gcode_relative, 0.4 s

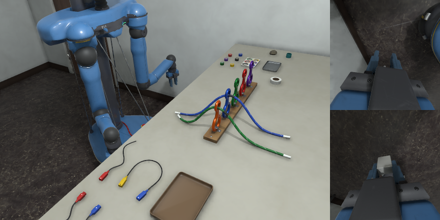R 360 -399 464, 5 -5 -100, -68 -73 0, 39. L 119 530 455, 1 7 -100, -40 -91 -7, 35. Base. Camera 1110 -989 1442, -48 67 -56, 83 55 -6

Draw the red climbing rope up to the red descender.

T1 G91 G1 X-0.1 Y0.1 Z-25.2 A0.0 B0.0 C0.0 S1.2
T2 G91 G1 X0.0 Y-0.3 Z-25.4
